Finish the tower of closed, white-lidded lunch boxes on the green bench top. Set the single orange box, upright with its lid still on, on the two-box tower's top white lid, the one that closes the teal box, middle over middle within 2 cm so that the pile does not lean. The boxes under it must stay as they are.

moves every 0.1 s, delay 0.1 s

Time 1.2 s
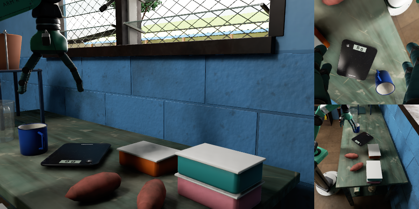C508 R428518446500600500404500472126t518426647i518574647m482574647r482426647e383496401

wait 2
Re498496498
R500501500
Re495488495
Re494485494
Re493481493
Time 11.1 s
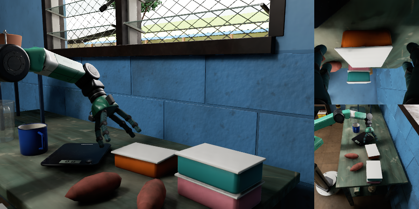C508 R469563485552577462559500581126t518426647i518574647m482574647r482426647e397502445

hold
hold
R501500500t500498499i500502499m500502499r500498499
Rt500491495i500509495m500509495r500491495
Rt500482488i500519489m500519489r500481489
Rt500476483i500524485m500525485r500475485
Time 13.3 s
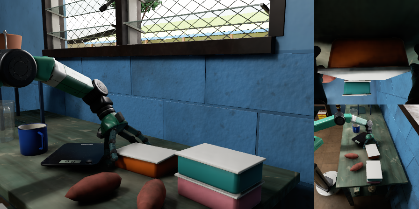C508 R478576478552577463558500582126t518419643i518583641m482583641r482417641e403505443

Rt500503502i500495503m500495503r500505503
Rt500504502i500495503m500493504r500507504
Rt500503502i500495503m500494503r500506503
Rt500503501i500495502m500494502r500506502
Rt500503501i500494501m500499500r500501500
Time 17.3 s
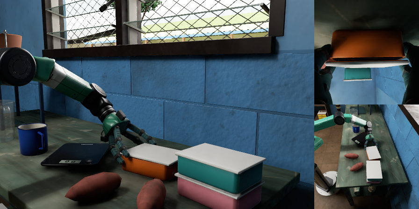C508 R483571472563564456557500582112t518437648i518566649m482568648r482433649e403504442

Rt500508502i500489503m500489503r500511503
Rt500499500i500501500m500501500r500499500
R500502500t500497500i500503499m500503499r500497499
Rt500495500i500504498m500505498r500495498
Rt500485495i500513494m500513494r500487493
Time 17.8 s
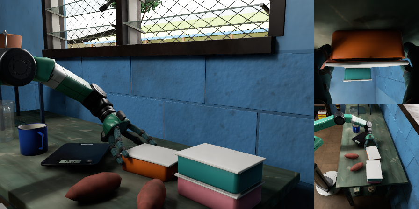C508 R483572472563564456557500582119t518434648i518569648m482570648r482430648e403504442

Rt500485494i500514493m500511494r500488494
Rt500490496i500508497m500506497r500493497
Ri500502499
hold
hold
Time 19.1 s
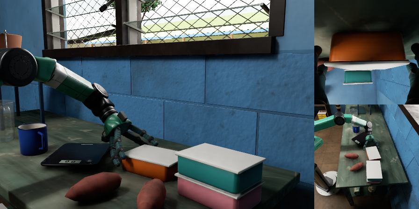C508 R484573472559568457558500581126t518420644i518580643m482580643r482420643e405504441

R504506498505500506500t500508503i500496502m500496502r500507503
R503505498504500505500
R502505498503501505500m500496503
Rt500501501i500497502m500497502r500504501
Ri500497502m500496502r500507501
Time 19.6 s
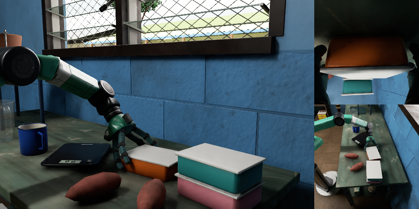C508 R485576471553576462559500581126t518427646i518577645m482577645r482426646e407504439

Rt500501500m500499500r500502500
Rt500503500i500496501
Rt500504500i500501500r500498500
Rt500505500
Rm500501500
Rt500503500
Rt500503500
Rt500509503i500481506m500483505r500518505
Rt500521504i500461508m500464508r500537506
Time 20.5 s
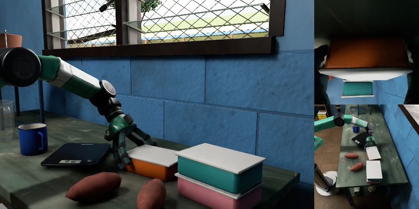C508 R485576471552576462559500581126t518434647i518576646m482577645r482427646e408504439

Rt500531503i500446505m500449506r500552503
Rt500532502i500453503m500454504r500548502
Rt500532502i500457503m500457504r500545502
Rt500531502i500459503m500459504r500545502
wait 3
R501494500
R502486500501500501500
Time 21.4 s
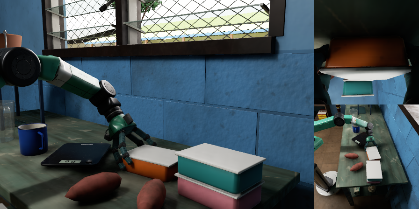C508 R485576471552576462559500581114t518436648i518566648m482568647r482435648e408504439

R502473499
R501464498
R501456498
R502454498
R502458498
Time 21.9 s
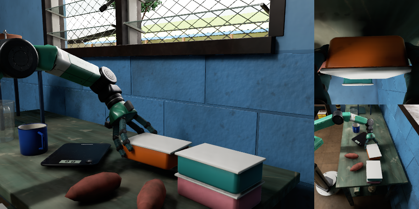C508 R486563470552577463559500581114t518436648i518566648m482568647r482435648e407498437

R501466498
R501480499
hold
hold
hold
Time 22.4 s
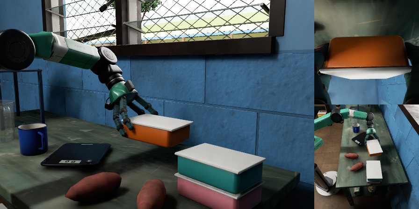C508 R487550470551577463559500581114t518436648i518566648m482568647r482435648e406494435

hold
R503491496
R507482492
R515474483
R522473475
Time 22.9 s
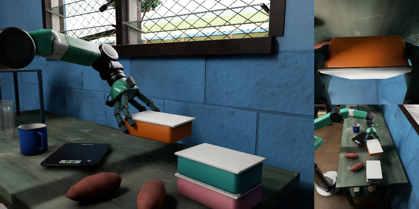C508 R488545468552577463559500581114t518436648i518566648m482568647r482435648e407493434

R530477466500501500500
R534482461500502499500t500531502i500460503
R537489458500502499500
R538494457499502500500
R538500457499502500500
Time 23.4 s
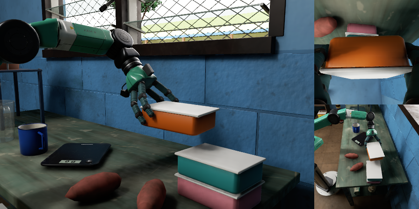C508 R504536450551577462561500580113t519436648i518566648m482568647r482435648e414490425

R538504458
R536508460500502499500
R534512462
R527517470
R520519478
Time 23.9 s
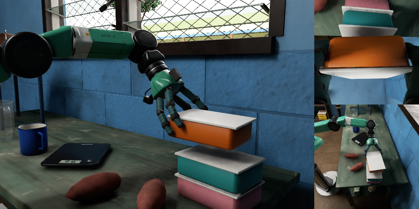C508 R521540431550577460563500578113t519436648i518566648m482568647r482435648e425497416

R510519489
R504517495
R500513500
R500508500
R500505500
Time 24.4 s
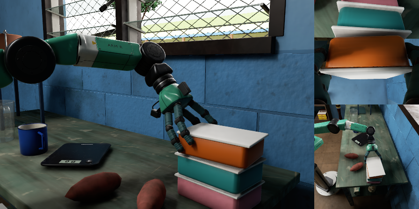C508 R525548426550577460563500578113t519436648i518566648m482568647r482435648e428500413

hold
hold
R500501501
hold
hold
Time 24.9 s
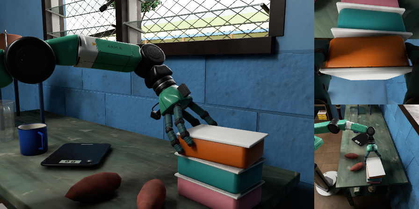C508 R525549426550576459563500578113t518436648i518566648m482568647r482436648e428500413

R500501500501500501500t500516503i500480505m500480505r500523504
Rt500501500i500500501m500500501r500500501
Rt500498500i500502501m500502501r500498501
Rt500496500i500502500m500502500r500497501
Rt500494500i500504499m500503499r500496500
Rt500492499i500504498m500503499r500496499
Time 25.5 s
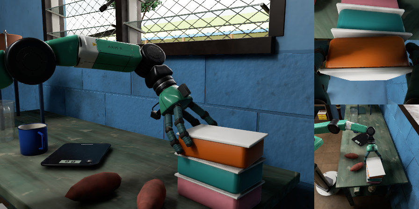C508 R525549426550577460563500578124t518432647i518572647m482574646r482429647e429501413

Rt500492499i500506498m500503499r500496499
Rt500496499i500505498m500503499r500497499
Rt500500499i500501499
Rt500502500i500498501m500500499r500501500
R498495502t500490493i500508494m500510493r500490493
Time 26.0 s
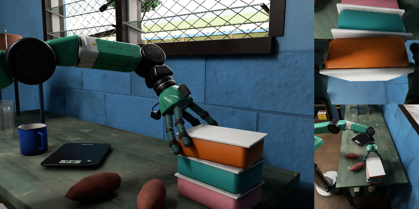C508 R525549426550577460563500578126t518424646i518577645m482578645r482424646e429501413

R493488506t500488493i500510494m500509494r500489493
R487476511i500509494
R482464514
R481454514t500499499
R481450512i500501499
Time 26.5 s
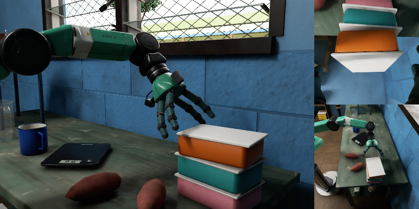C508 R520539430550577460563500578126t518413639i518586639m482587639r482413639e426496414

R483454509
R485462504
R489475501
hold
R498497500
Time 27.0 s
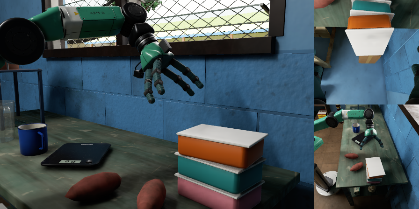C508 R513520433550577460563500578126t518413638i518587638m482587639r482413639e421490416

hold
R501500500
hold
hold
hold
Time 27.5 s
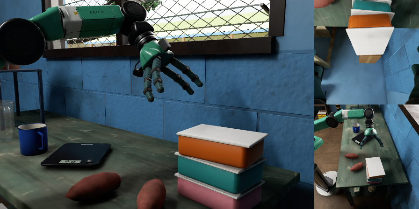C508 R513520433550577460563500578126t518413638i518587638m482587639r482413639e421490417

hold
hold
hold
hold
hold
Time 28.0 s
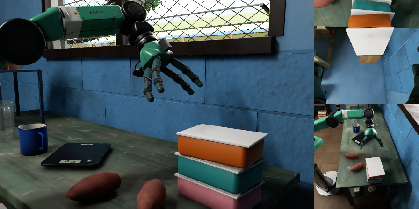C508 R513520433550577460563500578126t518413638i518587638m482587639r482413639e421490417

hold
hold
hold
hold
hold
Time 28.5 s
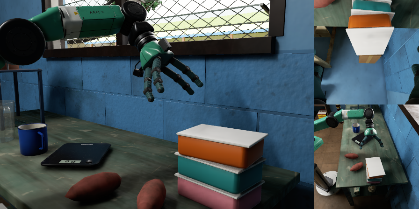C508 R513520433550577460563500578126t518413638i518587638m482587639r482413639e421490417

done
